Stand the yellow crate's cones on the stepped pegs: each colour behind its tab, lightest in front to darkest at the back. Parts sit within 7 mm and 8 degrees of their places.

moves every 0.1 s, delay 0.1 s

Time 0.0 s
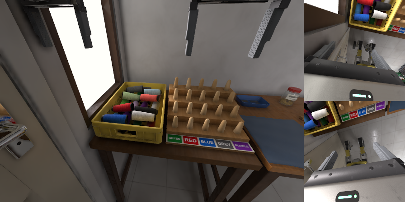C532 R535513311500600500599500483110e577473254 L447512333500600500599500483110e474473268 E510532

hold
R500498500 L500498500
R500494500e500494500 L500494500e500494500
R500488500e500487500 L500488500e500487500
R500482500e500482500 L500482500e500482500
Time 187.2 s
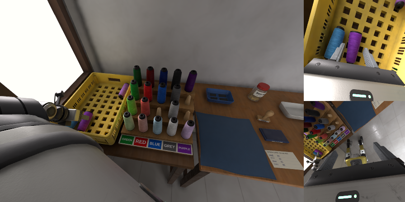C548 R567507293500600500583500445110e582467224 L411630334503588547600500495057e408579236 E534548

L500521500
L500511500
hold
hold
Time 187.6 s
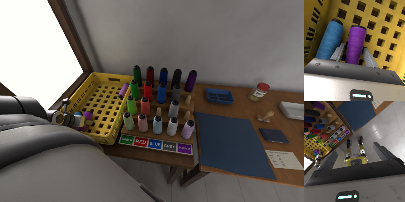C548 R567507293500600500583500445110e582467224 L411640334503588547600500495057e410582237 E534548

L500500500500500500477
hold
hold
hold
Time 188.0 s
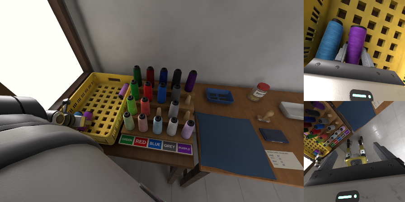C548 R567507293500600500583500445110e582467224 L411641334503588547600500495042e410582237 E534548

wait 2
L501487500500500500490
L503473501
L509460505
L517451510
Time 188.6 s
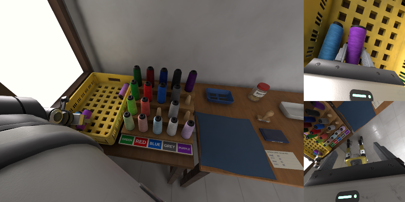C548 R567507293500600500583500445110e582467224 L412635335502588547600500495041e409581237 E534548

L528450516
L537453521
L544458523
L547462523
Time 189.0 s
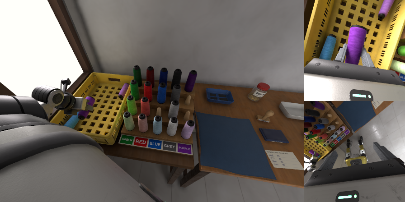C548 R567507293500600500583500445110e582467224 L423614341502588547600500495041e404580247 E534548

L550465522500501501500
L552468521501503502500
L554470520503507504500
L554471518505512506500
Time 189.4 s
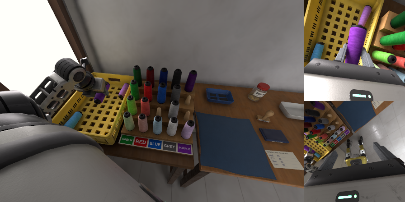C548 R567507293500600500583500445110e582467224 L445598351501588547600502493041e404580274 E534548

L551474515506516508500
L547477513506518510500
L543480511506519512500
L542482510506521513500e528491538
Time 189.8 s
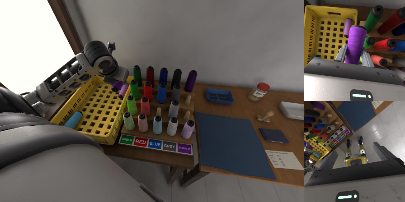C548 R567507293500600500583500445110e582467224 L467586358501584554595517473041e408570300 E534548

L541483508506522515500
L541483508507524517500
L542483507507526520500
L543483506507526522500
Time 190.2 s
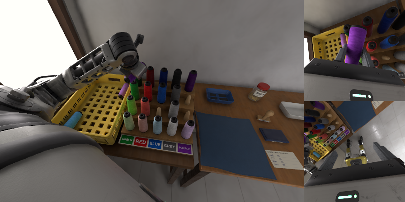C548 R567506293500600500583500445110e582467224 L485579362500579562575541448041e421567315 E534548

L544484505508526523500
L543485504508527524500
L541486503508526526500
L540487502508525527500
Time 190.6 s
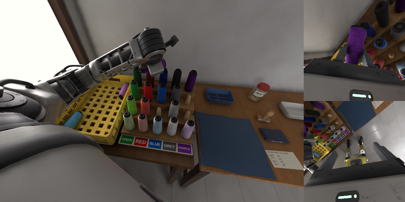C548 R567506293500600500583500445110e582467224 L504572365499571570530567432041e439563326 E534548

L539489501507525527500
L537490500507524528500
L534492498508523530500
L533494497508523531500
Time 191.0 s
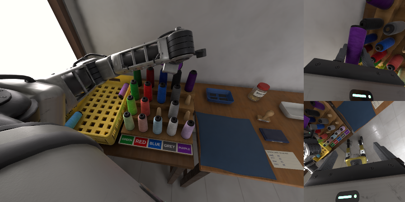C548 R567506293500600500583500445110e582467224 L521567365499563578474575439041e454556331 E534548

L531496496507522531500
L528497496507521532500
L526500494506520533500
L526503492506519533500
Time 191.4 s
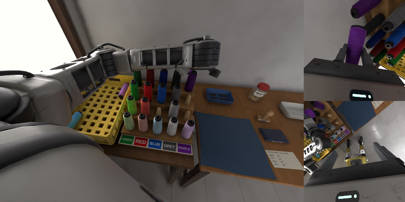C548 R567506293500600500583500445110e582467224 L535565364498552585424555464041e467549333 E534548

L526510490505519533500
L525518487504517531500
L519532485502511522500
L512543486501506511500
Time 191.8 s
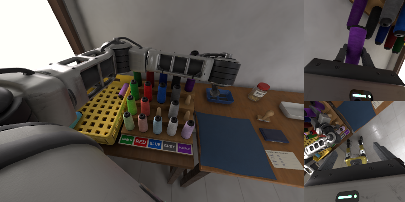C548 R567506293500600500583500445110e582467224 L546569360498545589401511492041e478544332 E534548

L506541490500502504500
L501530495
L500516498
L500505500
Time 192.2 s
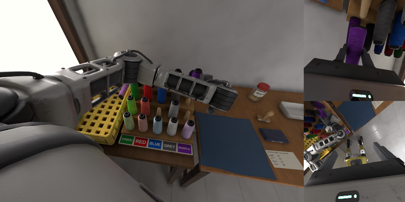C548 R567506293500600500583500445110e582467224 L549586355497544590400501497041e483551328 E534548

hold
hold
L499510500
L500521500501501501500
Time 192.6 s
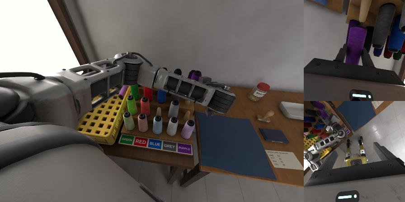C548 R567506293500600500583500445110e582467224 L550587355498544590400501497041e483552328 E534548

L500527499
L500528500
L500527500
L500523500
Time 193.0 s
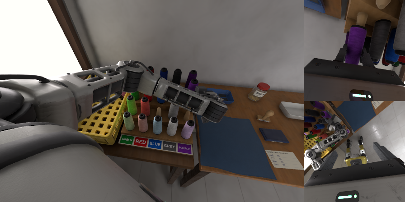C548 R567506293500600500583500445110e582467224 L549599355498543590400500497041e483557326 E534548

L500517499
L500511500500500500513
L500505500
hold
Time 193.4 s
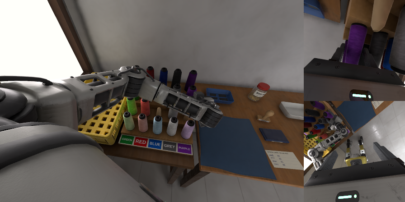C548 R567506293500600500583500445110e582467224 L549606355498543590400500497054e484561324 E534548

Le502496501
hold
hold
hold
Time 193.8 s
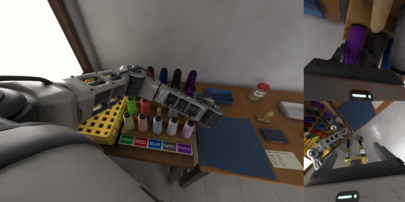C548 R567507293500600500583500445110e582467224 L549606355498543590400500497054e484560324 E534548

L500490500
L500480501
L498471503
L496466505
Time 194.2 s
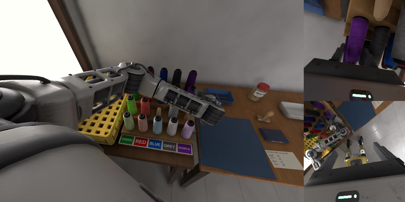C548 R567507293500600500583500445110e582467224 L549601356498543590400500498054e484558325 E534548

L493463509499500500500
L488463514497500500500
L479464522495501499500
L471466528494501499500
